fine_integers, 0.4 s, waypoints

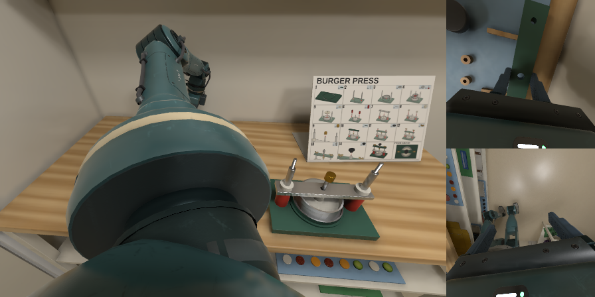R 307 -280 263, 0 0 -100, 0 -100 0, 110. L 141 804 70, -22 10 -97, 39 92 0, 40. Base. Head 72 39. Camera 55 82 483, 23 74 -64, 95 -30 0
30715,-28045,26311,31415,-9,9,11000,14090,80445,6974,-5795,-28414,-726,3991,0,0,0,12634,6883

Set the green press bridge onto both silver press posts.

30696,-28127,26302,31426,-9,11,11000,16043,76912,12264,-8995,-27645,-1121,0,3,0,0,12630,6884
